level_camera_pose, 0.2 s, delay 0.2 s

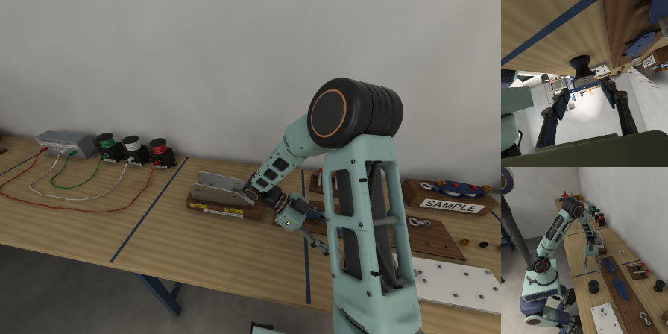R 250 519 291, 83 40 -40, 45 -4 89, 72. Base. Camera 616, 0 64 77, 100 0 0
R563630323583540460545496589072 B500500500

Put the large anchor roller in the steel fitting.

R565632322584537460543500590072
